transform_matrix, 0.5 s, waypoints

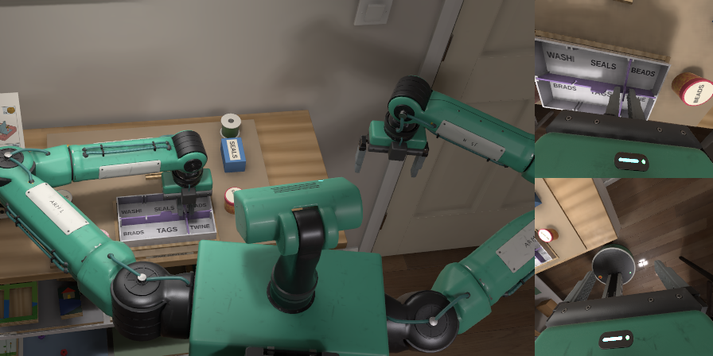R 451 -217 304, 0 0 -100, 0 -100 0, 110. L 483 206 56, -1 1 -100, 21 -98 -1, 15. Base. Camera -623 136 1570, 63 -6 -78, 3 -99 10
right matrix: 1.000 0.000 -0.002 0.451 0.000 -1.000 0.000 -0.217 -0.002 0.000 -1.000 0.304; gripper: 0.110
left matrix: 0.977 0.212 -0.008 0.483 0.212 -0.977 0.006 0.206 -0.006 -0.008 -1.000 0.056; gripper: 0.015
base: 0.000 0.000 0.000

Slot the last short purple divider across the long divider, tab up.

right matrix: 1.000 0.000 -0.001 0.452 0.000 -1.000 0.000 -0.217 -0.001 0.000 -1.000 0.304
left matrix: 0.970 0.242 -0.009 0.487 0.242 -0.970 0.006 0.209 -0.007 -0.008 -1.000 0.080
